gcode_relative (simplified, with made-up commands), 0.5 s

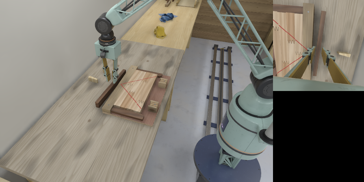R 864 136 88, 0 0 -100, 100 -7 0, 32. Base. Camera 412 946 786, 25 -71 -66, -94 -34 0

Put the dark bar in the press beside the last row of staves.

G91 G1 X0.8 Y1.6 Z-28.0 A0.0 B0.0 C0.0 S32.8
